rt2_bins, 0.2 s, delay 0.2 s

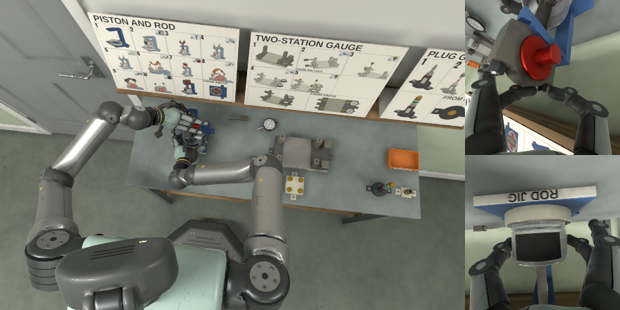R 561 60 56, 87 0 -50, 0 100 0, 77, tips 0 -52 145, 23 78 145, 0 43 145, -23 77 145. L 602 54 214, 44 -55 -71, 68 72 -14, 15, tips 0 17 129, 23 -83 144, 0 -16 130, -23 -84 142. Base. Camera 156 -157 1307, 27 3 -96, 12 -99 0

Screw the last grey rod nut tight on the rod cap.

0 128 128 128 128 128 128 130 128 128 128 128 128 128 128 128 128 128 128 128 129 128 129 128 127 194 226 128 128 128 128 126 126 128 128 128 128 125 126 128 128 128
